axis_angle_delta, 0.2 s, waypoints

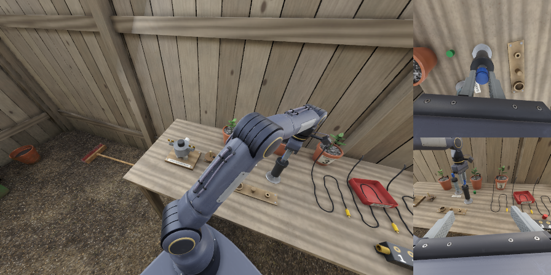R 299 -285 352, 75 56 -36, 60 -80 1, 110. L 591 96 192, 0 0 -100, -99 -14 0, 24. Base. Head 46 43. Camera 30 59 696, 51 53 -68, 72 -70 0

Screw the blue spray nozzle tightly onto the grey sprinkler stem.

right position: 0.0 0.0 0.0
left position: 0.0 0.0 0.0; rotation: 0.00 0.00 -1.00 21.1; gripper: 1.4
base: 0.0 0.0 0.0
